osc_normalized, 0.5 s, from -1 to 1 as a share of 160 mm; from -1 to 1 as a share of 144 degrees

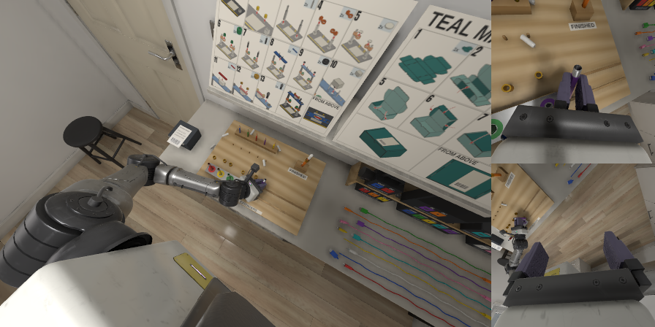R 300 -330 596, 0 0 -100, -39 -92 0, 94. L 379 84 124, 68 -35 -64, -31 -93 18, 13. Base. Head 37 69. Camera 205 34 814, 29 22 -93, 60 -80 0

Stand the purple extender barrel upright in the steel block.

[0.000, 0.000, 0.000, 0.000, 0.000, 0.000, -1.00, -0.252, 0.237, 0.055, 0.004, -0.171, -0.008, 1.00, 0.000, 0.000, 0.000, 0.000, 0.000]
